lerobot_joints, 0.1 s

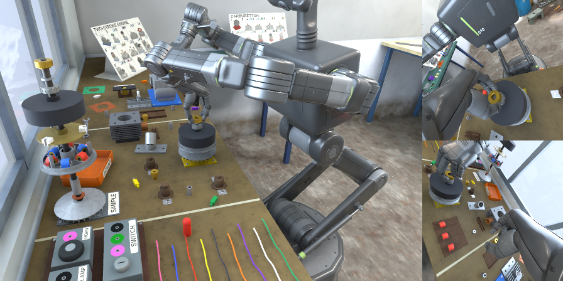R joints 118 83 -74 130 -82 80 -154, 391 -283 207, 0 0 -100, 91 42 0, 11, tips 15 28 124, 15 65 125, 6 43 74, -10 40 66, -21 39 59. L joints 118 7 -99 70 143 -98 -103, 439 -26 146, 0 1 -100, 97 23 0, 25, tips 15 -26 124, 23 -66 125, 6 -66 125, -10 -40 58, -21 -40 53. Torso joints 164. Base. Camera 779 758 555, -39 -78 -50, -90 44 1
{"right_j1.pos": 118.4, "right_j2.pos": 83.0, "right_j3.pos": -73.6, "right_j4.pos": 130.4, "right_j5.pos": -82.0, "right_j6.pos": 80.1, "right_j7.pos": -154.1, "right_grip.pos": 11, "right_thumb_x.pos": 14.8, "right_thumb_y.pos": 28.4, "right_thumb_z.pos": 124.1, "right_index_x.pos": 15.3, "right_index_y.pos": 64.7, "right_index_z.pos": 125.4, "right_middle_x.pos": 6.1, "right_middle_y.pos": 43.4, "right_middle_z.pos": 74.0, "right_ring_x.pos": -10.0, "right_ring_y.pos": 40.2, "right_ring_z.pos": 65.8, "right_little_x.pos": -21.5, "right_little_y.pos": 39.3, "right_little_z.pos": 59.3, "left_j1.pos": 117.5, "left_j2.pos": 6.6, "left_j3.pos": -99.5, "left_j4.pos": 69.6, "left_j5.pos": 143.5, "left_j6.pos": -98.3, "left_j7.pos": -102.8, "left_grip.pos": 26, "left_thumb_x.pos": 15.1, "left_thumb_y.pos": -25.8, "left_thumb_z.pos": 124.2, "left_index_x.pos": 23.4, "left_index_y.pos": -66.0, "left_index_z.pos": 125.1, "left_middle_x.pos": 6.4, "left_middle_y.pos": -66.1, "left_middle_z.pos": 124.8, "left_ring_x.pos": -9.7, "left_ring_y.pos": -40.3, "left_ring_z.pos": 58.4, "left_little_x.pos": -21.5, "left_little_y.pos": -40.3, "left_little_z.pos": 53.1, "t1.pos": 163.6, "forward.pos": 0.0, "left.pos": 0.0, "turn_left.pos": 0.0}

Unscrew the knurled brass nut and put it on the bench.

{"right_j1.pos": 118.2, "right_j2.pos": 83.0, "right_j3.pos": -73.6, "right_j4.pos": 130.4, "right_j5.pos": -82.1, "right_j6.pos": 80.0, "right_j7.pos": -154.1, "right_grip.pos": 11, "right_thumb_x.pos": 14.7, "right_thumb_y.pos": 27.9, "right_thumb_z.pos": 124.4, "right_index_x.pos": 14.8, "right_index_y.pos": 65.4, "right_index_z.pos": 125.4, "right_middle_x.pos": 6.0, "right_middle_y.pos": 43.3, "right_middle_z.pos": 74.0, "right_ring_x.pos": -10.0, "right_ring_y.pos": 40.2, "right_ring_z.pos": 65.8, "right_little_x.pos": -20.9, "right_little_y.pos": 39.4, "right_little_z.pos": 58.5, "left_j1.pos": 116.6, "left_j2.pos": 17.4, "left_j3.pos": -96.8, "left_j4.pos": 82.3, "left_j5.pos": 140.6, "left_j6.pos": -79.2, "left_j7.pos": -75.4, "left_grip.pos": 11, "left_thumb_x.pos": 17.5, "left_thumb_y.pos": -39.8, "left_thumb_z.pos": 121.1, "left_index_x.pos": 22.4, "left_index_y.pos": -60.2, "left_index_z.pos": 123.3, "left_middle_x.pos": 6.4, "left_middle_y.pos": -59.9, "left_middle_z.pos": 122.9, "left_ring_x.pos": -9.8, "left_ring_y.pos": -41.2, "left_ring_z.pos": 56.7, "left_little_x.pos": -21.3, "left_little_y.pos": -40.9, "left_little_z.pos": 51.8, "t1.pos": 164.2, "forward.pos": 0.0, "left.pos": 0.0, "turn_left.pos": 0.0}
